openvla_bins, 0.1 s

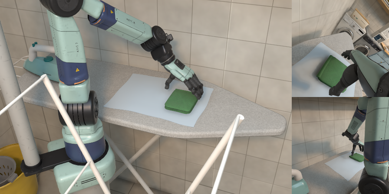R 143 -24 1359, 4 82 58, 92 19 -33, 96, tips 16 -19 119, 21 113 121, 4 113 122, -13 113 118, -28 110 98. Camera 1699, -3 -82 -58

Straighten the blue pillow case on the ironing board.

128 128 127 128 128 128 255 128 128 128 128 128 128 128 128 128 128 128 128 128 128 128
